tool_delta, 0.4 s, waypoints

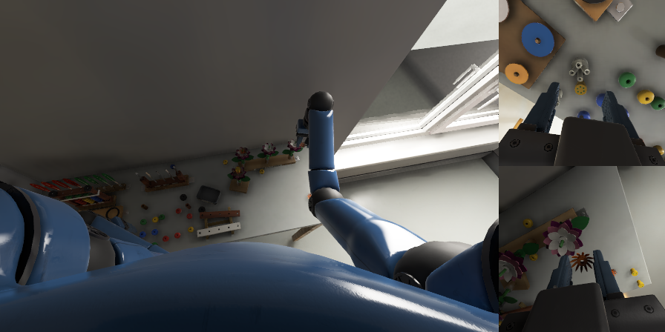R 227 687 478, 0 100 0, 100 0 -10, 33. L -492 820 127, 0 100 0, 76 0 65, 63. Base. Head 3 62. Camera 869, 0 88 47, 100 0 0

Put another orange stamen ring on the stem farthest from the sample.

R523474494500500498498 L500500500500499500500 B500500500 E500500
